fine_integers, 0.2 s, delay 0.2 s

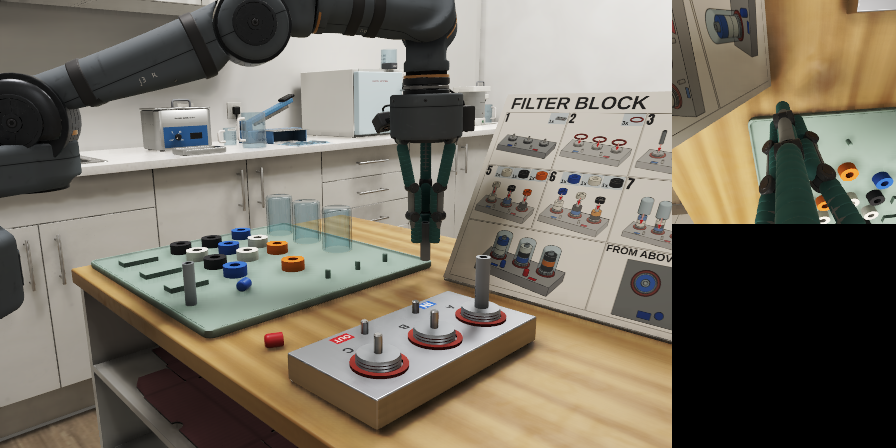R 659 -172 71, 1 -1 -100, -76 -65 0, 13. Base. Camera 40 -687 267, 64 74 -22, 75 -66 -2
65873,-17150,7074,28482,-13201,137,1327,0,0,0

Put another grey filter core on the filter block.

58666,-23564,9841,28469,-13228,69,941,4,4,-1
